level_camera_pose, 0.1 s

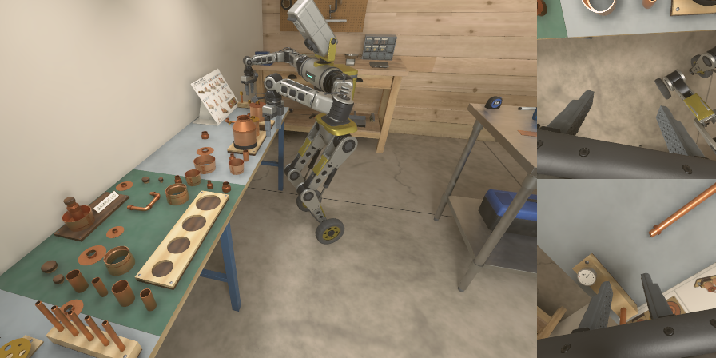R -143 581 1924, 0 100 0, -62 0 -79, 39. L 15 505 1119, 0 100 -1, 51 1 86, 85. Base. Camera 720, -1 57 82, 100 2 0
R464645731500600500438500421039 L504626530500600499551501586085 B500500500

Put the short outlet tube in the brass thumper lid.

R462651742500600500430500429039
